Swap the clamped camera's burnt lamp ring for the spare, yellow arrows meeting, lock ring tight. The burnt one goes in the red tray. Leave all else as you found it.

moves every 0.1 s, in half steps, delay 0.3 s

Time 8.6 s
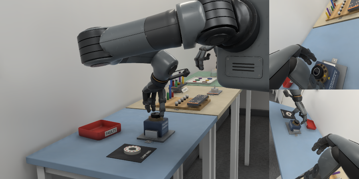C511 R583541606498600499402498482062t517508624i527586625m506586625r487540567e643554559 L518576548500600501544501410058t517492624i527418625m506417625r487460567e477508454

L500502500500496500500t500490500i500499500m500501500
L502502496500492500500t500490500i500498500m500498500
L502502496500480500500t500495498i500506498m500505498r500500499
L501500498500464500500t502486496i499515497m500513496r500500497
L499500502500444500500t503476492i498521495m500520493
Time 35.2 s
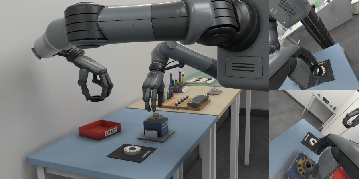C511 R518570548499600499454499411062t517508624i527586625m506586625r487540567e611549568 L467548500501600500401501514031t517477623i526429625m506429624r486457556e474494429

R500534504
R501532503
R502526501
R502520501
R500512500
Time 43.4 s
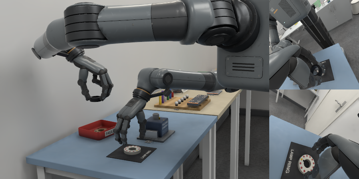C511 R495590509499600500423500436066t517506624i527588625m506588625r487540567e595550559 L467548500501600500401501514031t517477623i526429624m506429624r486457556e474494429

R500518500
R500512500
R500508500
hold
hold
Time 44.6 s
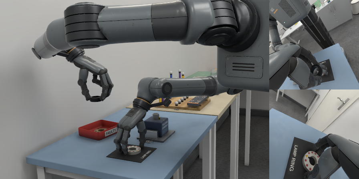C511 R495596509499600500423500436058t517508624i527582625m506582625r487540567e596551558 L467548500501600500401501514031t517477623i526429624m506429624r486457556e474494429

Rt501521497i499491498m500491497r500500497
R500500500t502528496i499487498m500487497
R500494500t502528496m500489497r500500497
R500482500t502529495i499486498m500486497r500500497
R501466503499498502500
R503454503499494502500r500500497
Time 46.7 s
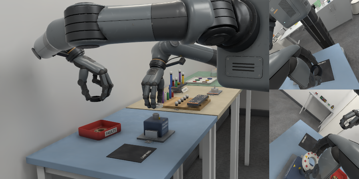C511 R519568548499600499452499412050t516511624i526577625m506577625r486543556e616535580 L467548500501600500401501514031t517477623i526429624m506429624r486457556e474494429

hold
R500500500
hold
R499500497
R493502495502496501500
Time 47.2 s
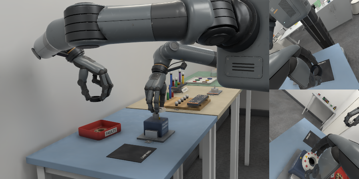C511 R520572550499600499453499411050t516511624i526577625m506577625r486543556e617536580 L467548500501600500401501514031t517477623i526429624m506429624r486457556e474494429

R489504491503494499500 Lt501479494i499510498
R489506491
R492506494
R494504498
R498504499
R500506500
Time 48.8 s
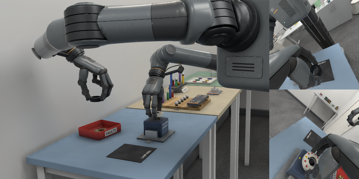C511 R518576548500600501456500410050t516511624i526577625m506577625r486543556e614537578 L467548500501600500401501514031t516477623i526429625m506429624r486457556e474494429

R500512500
R500510500
R500506500
R500504500
hold
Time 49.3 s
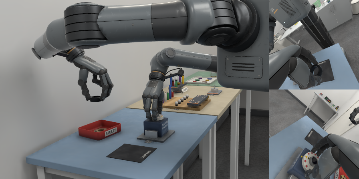C511 R518579548500600501456500410050t516511624i526577625m506577625r486543556e614538578 L467548500501600500401501514031t516477623i526429625m506429624r486457556e474494429

hold
Rt502514499i499493499m500493498
R500502500498502499500t500501500i500499500m500499500
R500500500t500499500i500501500m500501500
R500498500t500499500i500502500m500502500 L502500501
R500496500t500499500i500502500m500503500 L512500512500492500500
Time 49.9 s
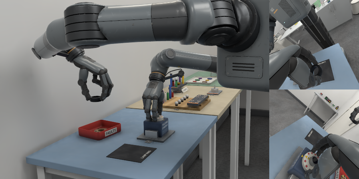C511 R518580548500600500455500411051t517510624i526577625m506577625r486543556e614538578 L467548500501600500401501514031t516477623i526429625m506429624r486457556e474494429

R500492500t500498500i500503500m500503500 L528502527502482501500
R500480500t500493500i501510500m500510500r500499504 L545504541502474501500
R501464503t500492500i501511500m500511500r500497506 L558506553500468500500t504478494i499511498m500511496
R510448513t500495500r500497507 L568508564500462500500t504475492i499513497m500513495
R520440524t500499500r500499506 L575510574502456501500t504472491i499515497m500514495
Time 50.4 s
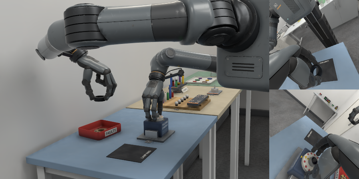C511 R518578548500600500455500411060t516506624i527582625m506582625r486543557e614538578 L472549505501600500400501502031t516477623i526429625m506429624r486457556e474495429

R537444546r500500504 L580512576503454499500t503470490i499515496m500514495
R552450566r500500503 L582512577503454499500
R563460577 L582512577502456501500
R566464580 L582514579502454501500
R565468582 L582518577503454499500
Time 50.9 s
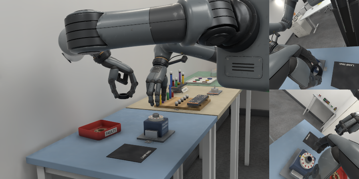C511 R525563558500600500455500411073t516502624i528591625m506591625r487540566e621531582 L492552524501600500407501463031t517476623i526429625m506429624r486457556e474499433

R565472582 L578520573503456499500e501498548
R565474582 L565524561503462499500e502492546
R565474582500500500500 L551528548503470499500e503496543
R564476580 L531532529502480501500e503506528
R563478577 L512530512502490501500
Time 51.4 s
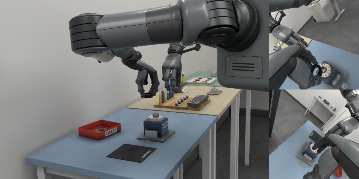C511 R541555578499600499455499411073t516502624i528591625m506591625r487540566e634525585 L512556543501600501427501431031t517476623i526429625m506429624r486457556e474499443

R554482567 L502518501t503474492i499514497m500513496
R543484556 Lt502480495i499511498m500510497
R533488540 L498500499
R523492527
R512496514 Lt502479494
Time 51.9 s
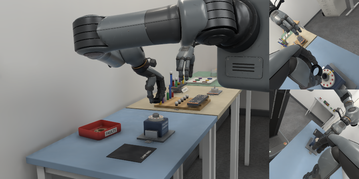C511 R559548600499600499455499411073t516502624i528591625m506591625r487540566e645517585 L517563548501600501437502423031t517476623i526429625m506429624r486457556e475500449

hold
R498500499
hold
L500502500
L500514500
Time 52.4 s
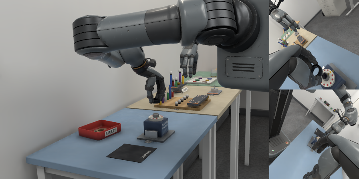C511 R562547604499600499455499411073t516502624i528591625m506591625r487540566e646516585 L517563548501600502436502423031t517477623i526429625m506429624r486457556e475501449

L503528499500498500500
L501538498
L501542498500500500500
L501536498500502500500
L501524498
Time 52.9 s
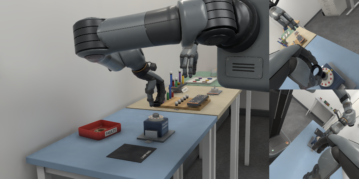C511 R562547604499600499455499411073t516502624i528591625m506591625r487540566e645516585 L517568548501600502437502422031t517477623i526429625m506429624r486457556e475503449

L500514500
L500508500
L500508500
L500506500
L500504500
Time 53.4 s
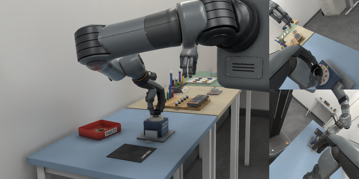C511 R562547604499600499455499411073t516502624i528591625m506591625r487540566e645516585 L517575548501600501436502423031t517477623i526429625m506429624r486457556e476506450

hold
hold
hold
L500502500
L500504500
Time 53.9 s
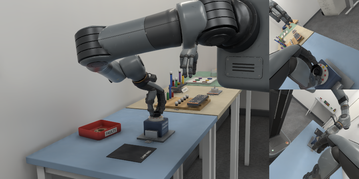C511 R562547604499600499455499411073t516502624i528591625m506591625r487540566e645516585 L517576548501600501436502423031t517477623i526429625m506429624r486457556e476507450

L500504500500502500500
L500504500500506500500t501476493i499512497m500511496
L500504500500516500500t502473491i499514496m500513495
L500504500500530500500t502470490i499515496m500514495
L500504500497552501500
L500504500497574501500i499515496
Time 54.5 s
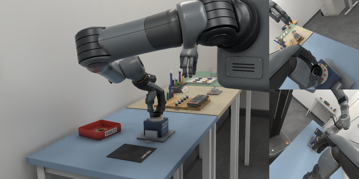C511 R562547604499600499455499411073t516502624i528591625m506591625r487540566e645516585 L517576548501600502434502425031t517477623i526429625m506429624r486457556e476509450

L500504500500592500500i499515496
L500504500500604500500
L502504501499606502500
L502504501499608502500
L503504499500608500500
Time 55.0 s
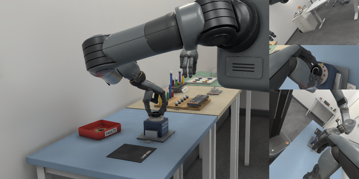C511 R562547604499600499455499411073t516502624i528591625m506591625r487540566e645516585 L517577548501600501402502479031t516476623i526430625m506429624r486457556e482513466

L503504499500606500500
L503504499499608502500
L503504499499608502500
L503502497499608502500
L503502497499608502500
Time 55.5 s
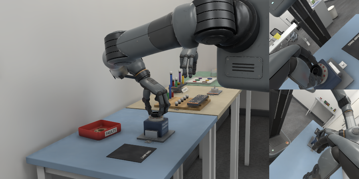C511 R562547604499600499455499411073t516502624i528591625m506591625r487540566e645516585 L517577548501600500430501571031t516477623i526430625m506430624r486457556e495509488

L503502497499608502500
L503502497499608502500
L503502497500608500500
L502502496500608500500
L502502496500606500500
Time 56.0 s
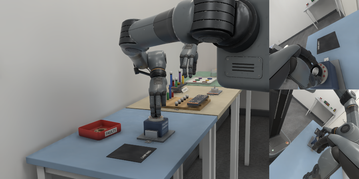C511 R562547604499600499455499411073t516502624i528591625m506591625r487540566e645516585 L517576549500600500523500597031t516477623i526430625m506430624r486457556e502499497

L501502498499606502500
L501502498499608502500
L501502498500608500500
L501500498500606500500
L501500498500606500500t504470490
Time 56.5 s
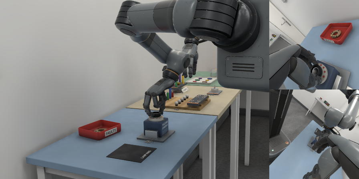C511 R562547604499600499455499411073t516502624i528591625m506591625r487540566e645516585 L517577549499600500591501542031t516477623i526430625m506430624r486457556e499488495

L499500497500606500500
L499500497500602500500
L499500497500590500500
L501500498500572500500
L500500500500540500500
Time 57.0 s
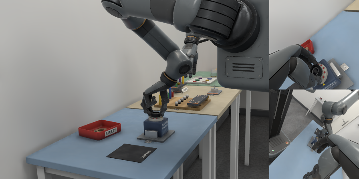C511 R562547604499600499455499411073t516502624i528591625m506591625r487540566e645516585 L518577548499600501578501437031t516477623i526430625m506430624r486457556e489473480

L500500500
Lt503473491i499513496m500512496
Lt503479494i500510497m500509497
Lt502484496i500508498m500507498
L501500498501496498500t501495499i500503500m500503499
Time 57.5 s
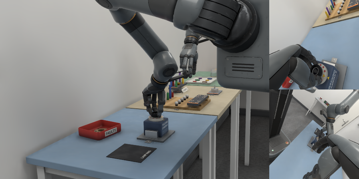C511 R562547604499600499455499411073t516502624i528591625m506591625r487540566e645516585 L518577548499600501544502410031t517477623i526430625m506430624r486457556e487470475

L499500497500492500500t500501500i500500501m500501500
L501500498500484500500t500501500i500499500m500499500
L501500498500472500500t500502500i500499500m500499500
L501500498500450500500t500502500i500498500m500498500e516516533
L500500500500426500500t500506500i500495500m500495500r500501502
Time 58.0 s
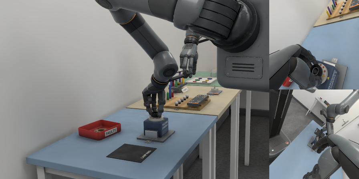C511 R562547604499600499455499411073t516502624i528591625m506591625r487540566e645516585 L517577548499600502548502412034t517478623i526428625m506428624r486457556e487470475

L499500502500408500500i500495499m500494500r500501505
L501500503498400499500t500504500i500497499m500496500
L501500503498396499500t500501500m500499500r500501505
L502500501499394502500i500501500m500501500r500501505
L500500500499394502500r500501505
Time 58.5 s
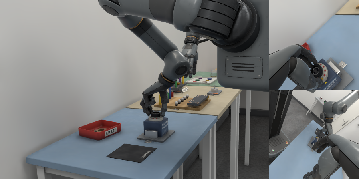C511 R562547604499600499455499411073t516502624i528591625m506591625r487540566e645516585 L517577548499600501591501458045t517484623i526422625m506422625r487458559e493478487

L500500500500396500500m500501500r500501504
L499500502500396500500
L498500499498396499500e523538518
L498502499500396500500e520528515
L497500501500396500500
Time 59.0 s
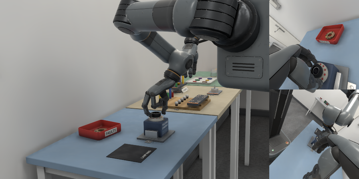C511 R562547604499600499455499411073t516502624i528591625m506591625r487540566e645516585 L518576548499600500584501555045t517484623i526423624m506422625r487460566e501492496

L497500501500396500500
L496500498500394500500
L496500498500396500500
L496502498500396500500
L498502499500396500500
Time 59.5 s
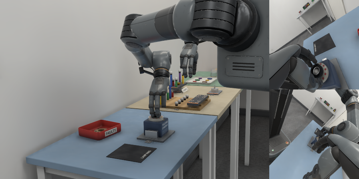C511 R562547604499600499455499411073t516502624i528591625m506591625r487540566e645516585 L518576549500600499509501600045t517484623i526423624m506423625r487460566e503500497

L498500499502396501500
L497500497502394501500
L499500497500394500500
L499498497500396500500
L499498497502396501500
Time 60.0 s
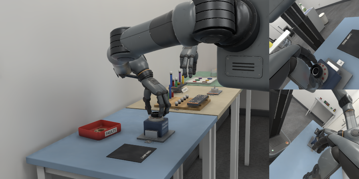C511 R562547604499600499455499411073t516502624i528591625m506591625r487540566e645516585 L517577549501600499421501561045t517484623i526423624m506423625r487460566e492509485

L501498498503396499500
L503498499503398499500
L503498497502412501500
L503498497502430501500
L504498500503460499500
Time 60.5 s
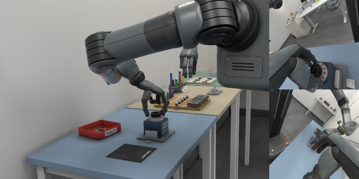C511 R562547604499600499455499411073t516502624i528591625m506591625r487540566e645516585 L516577548501600499410501456045t517484623i526423624m506423625r487460566e478509456

L502500501
hold
hold
L501500498500504500500t500497500i500502500m500503500
L501500498499508502500t500492500i499508500m500508500
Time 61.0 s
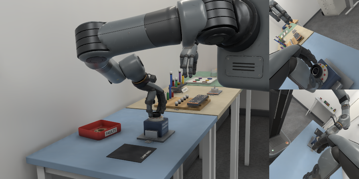C511 R562547604499600499455499411073t516502624i528591625m506591625r487540566e645516585 L517577548501600501437502423045t517484623i526423624m506423625r487460566e476505451

L500500500501518503500t500495500i499506500m500506500
L500500500500534500500t501492499i500503500m500503499r500500499
L500502500498556499500t502484496i500506498m500506497r500500497
L498500499500574500500t503473492i499512497m500511496
L500500500500590500500t502473492i499513497m500512496r500500497
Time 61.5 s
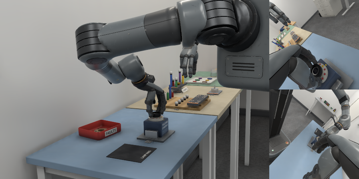C511 R562547604499600499455499411073t516502624i528591625m506591625r487540566e645516585 L517577548500600501429501430035t517479624i526427625m506427625r487460566e476507453

L502500501500600500500t502473491i499516496m500515495r500500497
L502500501500604500500t502473491i499517496
L504500500499606502500r500500497
L504500500499606502500t503472491r500500497
L503500499499606502500
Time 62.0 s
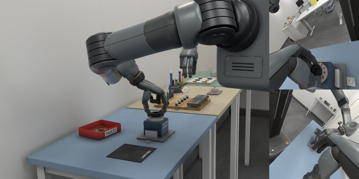C511 R562547604499600499455499411073t516502624i528591625m506591625r487540566e645516585 L517577548501600500400502492032t517476623i526428624m506428624r487460563e482511467

L503500499499606502500i499514497m500513496r500499498
L503500499501606503500
L503500499502606501500
L503500497499604502500r500499499
L503500497499606502500
